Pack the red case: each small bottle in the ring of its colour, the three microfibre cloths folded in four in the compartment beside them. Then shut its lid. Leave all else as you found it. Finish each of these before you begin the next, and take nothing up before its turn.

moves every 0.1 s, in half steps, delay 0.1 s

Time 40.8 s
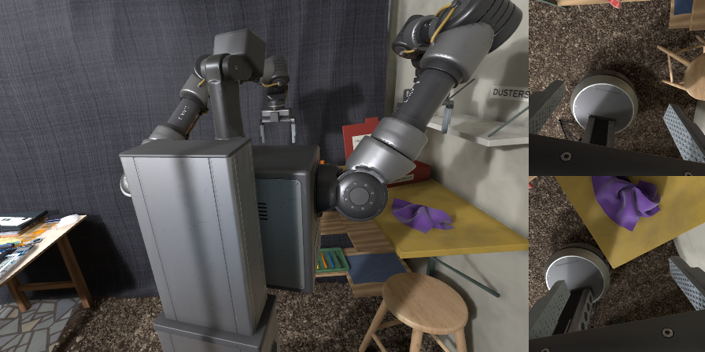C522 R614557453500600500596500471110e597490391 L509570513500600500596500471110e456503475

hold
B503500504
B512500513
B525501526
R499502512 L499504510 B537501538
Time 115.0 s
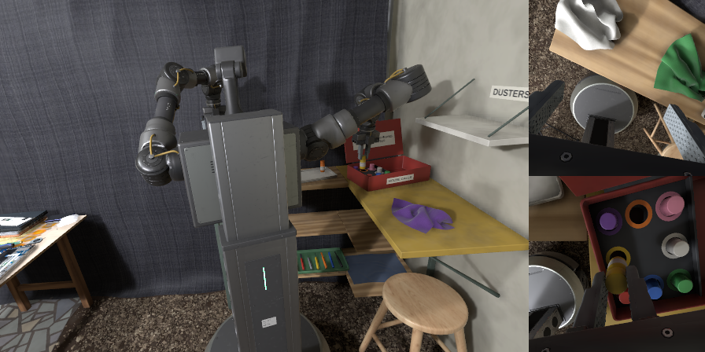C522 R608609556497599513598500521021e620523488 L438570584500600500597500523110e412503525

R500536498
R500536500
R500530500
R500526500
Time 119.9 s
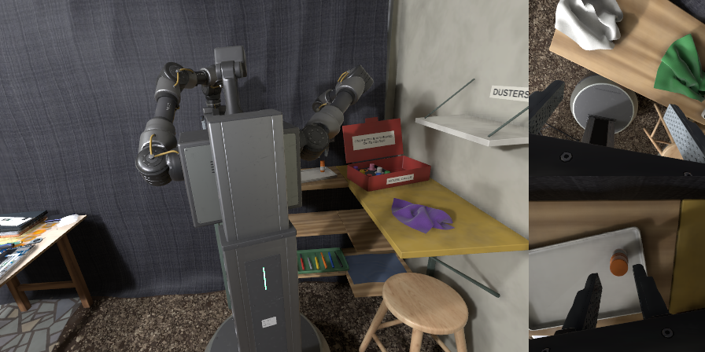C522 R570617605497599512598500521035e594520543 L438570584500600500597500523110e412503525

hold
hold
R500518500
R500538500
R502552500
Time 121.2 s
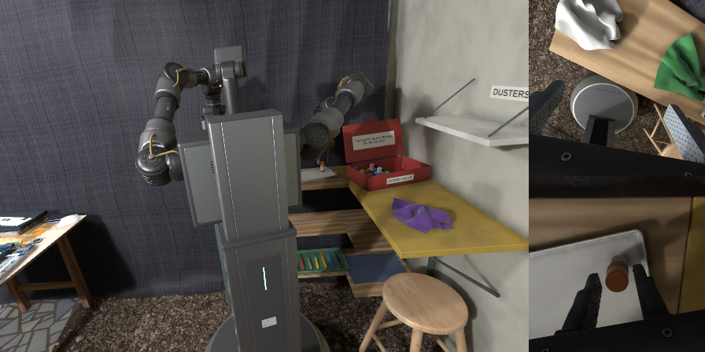C522 R571627605497599513598500521035e594525547 L438570584500600500597500523110e412503525

hold
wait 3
R500500500500500500490
hold
hold
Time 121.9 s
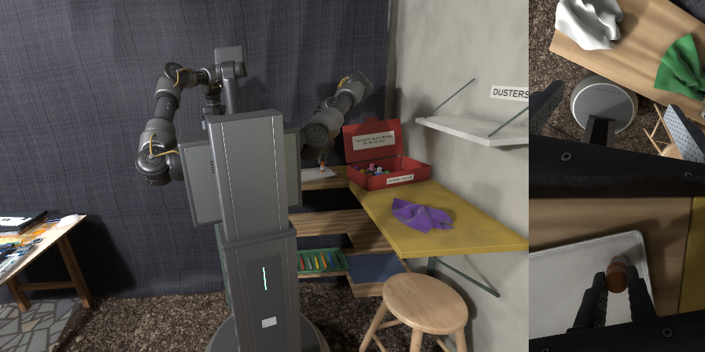C522 R571627605497599513598500521021e594525547 L438570584500600500597500523110e412503525

R500480500
R498458498
R495434489
R495420477
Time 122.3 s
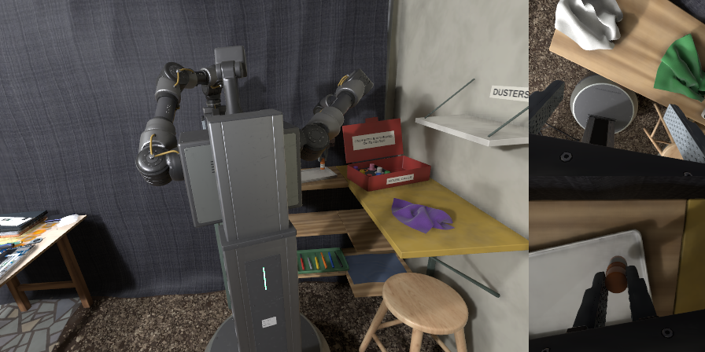C522 R571622605497599513598500521021e594523545 L438570584500600500597500523110e412503525

R494414467
R495422455
R504446436
R514468417
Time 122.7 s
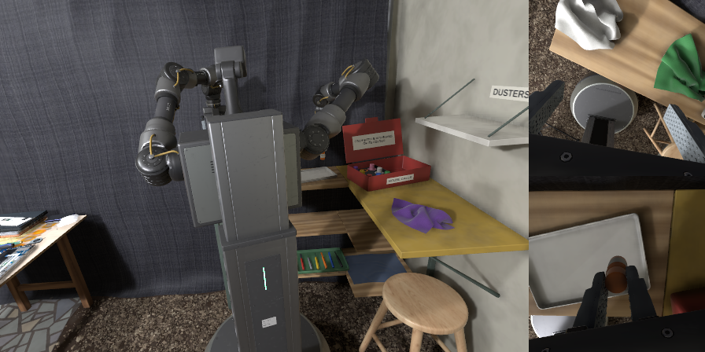C522 R570605597497599514598500521021e596515536 L438570584500600500597500523110e412503525

R522486402
R525496394
R527500394
R532500403
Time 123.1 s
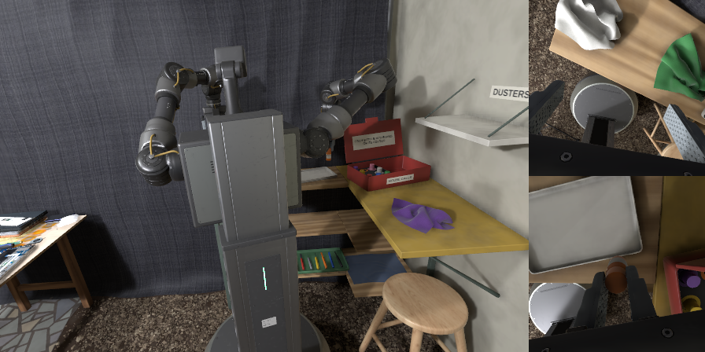C522 R574603578497599514598500521021e608516521 L438570584500600500597500523110e412503525

R547500429e539520424
R566502458e526510433
R586502490e510492449
R599502514500500500500e502488468
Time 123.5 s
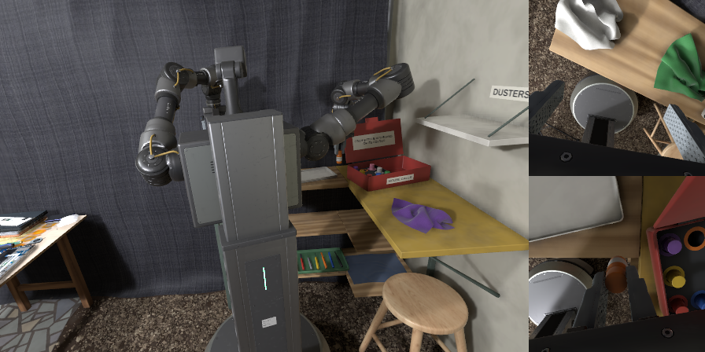C522 R585603565497599513598500521021e617521505 L438570584500600500597500524110e412503525

R606500525e498490486
R608502525
R600506524
R590510525
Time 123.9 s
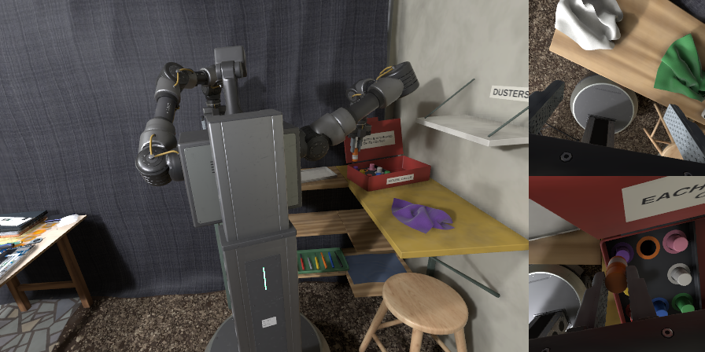C522 R606603570496599513598501521021e617520501 L438570584500600500597500523110e412503525

R556520517
R523526507
R504520500
hold
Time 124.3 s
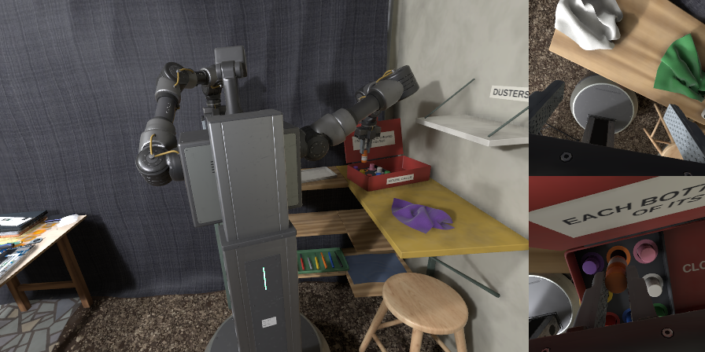C522 R616607573497599513598500521021e618523503 L438570584500600500597500523110e412503525

R498500500
hold
hold
hold
R500508500
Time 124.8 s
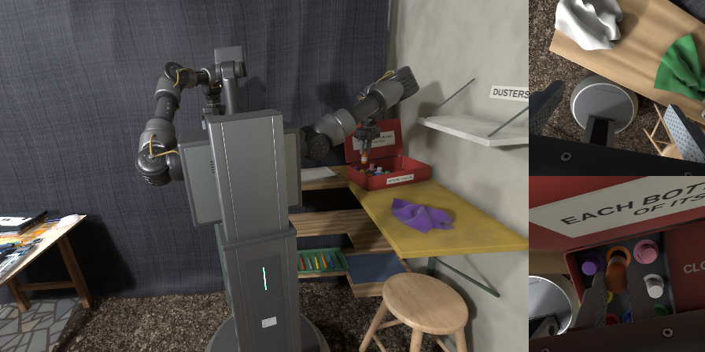C522 R616608573497599513598500521021e619524503 L438570584500600500597500523110e412503525

R500518500
R500530498
R500536498
R498536498
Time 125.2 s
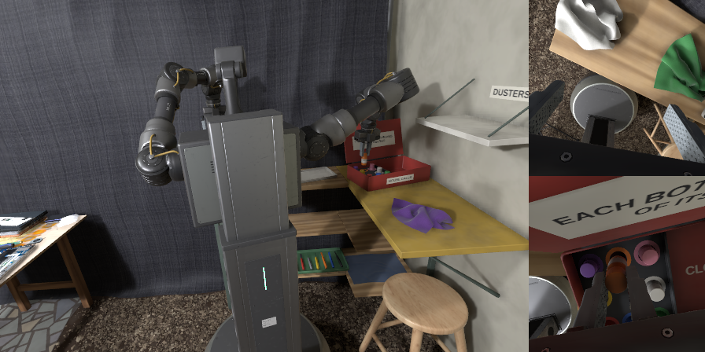C522 R616611573497599513598500521021e620526503 L438570584500600500597500523110e412503525

R498530498
R498526500
R500526500
R500526500
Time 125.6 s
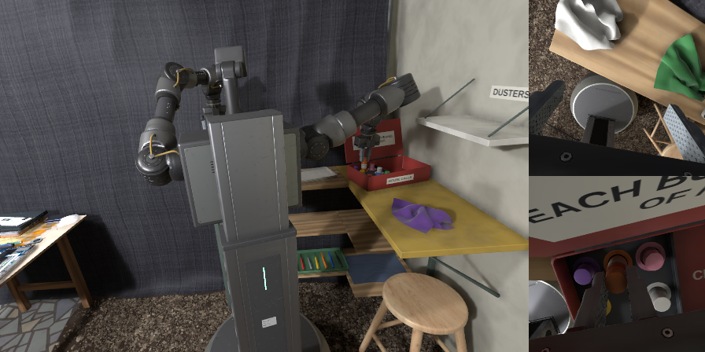C522 R616618572497599513598500521021e621530504 L438570584500600500597500523110e412503525

R500526500
R500526500
R498526498
R500520498
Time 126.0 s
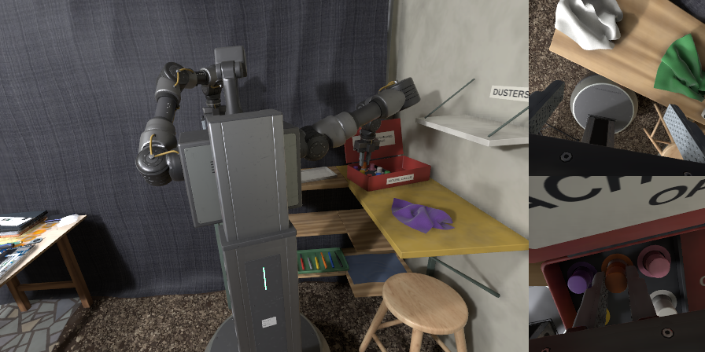C522 R616623572497599513598500521021e622534505 L438570584500600500597500523110e412503525

R500514500
hold
hold
hold
